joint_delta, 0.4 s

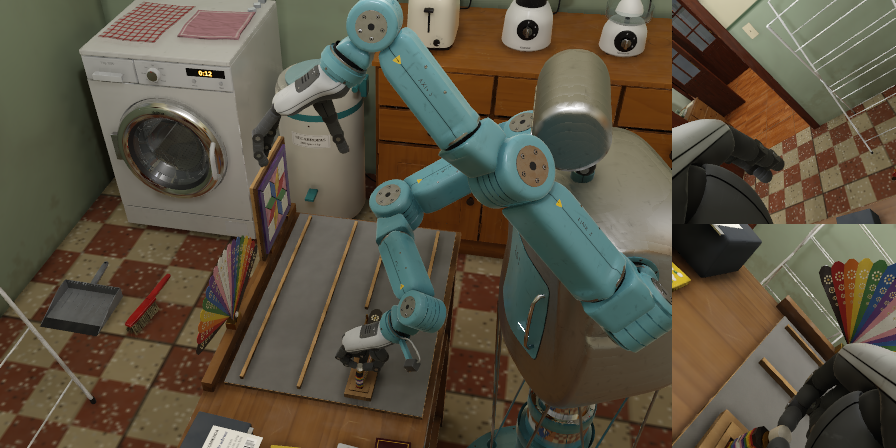R joints 71 5 -94 97 27 -107 108, 454 0 67, 4 -10 -99, 93 -35 8, 2, tips 18 34 106, 18 57 108, 6 45 63. L joints 142 -13 -48 11 51 -105 22, 534 51 636, 0 0 -100, -100 0 0, 96, tips 15 12 123, 21 -106 124, 4 -106 125. Torso joints 312. Base. Camera 574 945 1225, -7 -77 -63, -99 12 -4

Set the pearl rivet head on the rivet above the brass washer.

R499499499498500501499504t500497500i500503500m500500500 L500500500500500500500500 B500500500
